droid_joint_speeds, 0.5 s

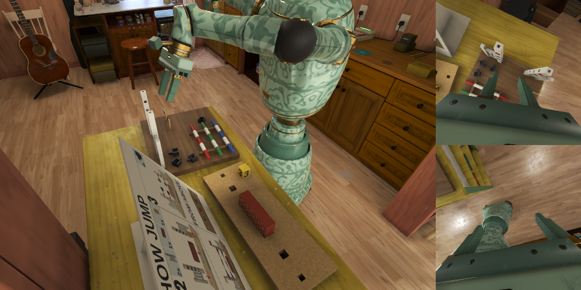R joints 124 58 -75 128 -110 140 -157, 337 -237 287, 0 0 -100, 0 -100 0, 110. L joints 119 35 -101 92 110 -99 105, 617 202 206, 43 14 -89, 29 -96 -1, 42. Torso joints 274. Base. Camera 675 860 559, -24 -72 -65, -95 32 -1

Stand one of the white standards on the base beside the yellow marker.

[0.00, 0.00, 0.00, 0.00, 0.00, 0.00, 0.00, 0.00, -0.16, -0.35, 0.14, -0.37, -0.14, 0.16, -0.43, 0.62, -0.001, 0.000, 0.000, 0.000]
